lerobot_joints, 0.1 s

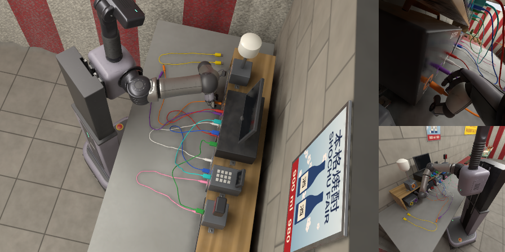R joints 96 31 42 93 82 89 31, 448 -262 32, 33 -36 -87, -74 -67 0, 15, tips 14 20 90, 14 59 91, 5 37 63, -8 34 55. Torso joints 790. Base. Camera -329 -879 1816, 30 30 -91, 81 -59 7
{"j1.pos": 95.8, "j2.pos": 30.6, "j3.pos": 41.6, "j4.pos": 92.7, "j5.pos": 82.3, "j6.pos": 89.0, "j7.pos": 30.9, "grip.pos": 19, "thumb_x.pos": 13.9, "thumb_y.pos": 20.1, "thumb_z.pos": 90.3, "index_x.pos": 14.0, "index_y.pos": 58.8, "index_z.pos": 91.4, "middle_x.pos": 5.2, "middle_y.pos": 36.7, "middle_z.pos": 63.5, "ring_x.pos": -8.5, "ring_y.pos": 33.9, "ring_z.pos": 55.5, "t1.pos": 789.9, "forward.pos": 0.0, "left.pos": 0.0, "turn_left.pos": 0.0}

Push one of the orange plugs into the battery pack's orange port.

{"j1.pos": 95.7, "j2.pos": 30.6, "j3.pos": 41.5, "j4.pos": 92.7, "j5.pos": 82.1, "j6.pos": 88.9, "j7.pos": 30.9, "grip.pos": 18, "thumb_x.pos": 14.4, "thumb_y.pos": 22.0, "thumb_z.pos": 90.3, "index_x.pos": 14.5, "index_y.pos": 56.7, "index_z.pos": 91.4, "middle_x.pos": 4.9, "middle_y.pos": 36.6, "middle_z.pos": 63.0, "ring_x.pos": -8.5, "ring_y.pos": 33.4, "ring_z.pos": 55.6, "t1.pos": 789.9, "forward.pos": 0.1, "left.pos": -0.1, "turn_left.pos": 0.0}
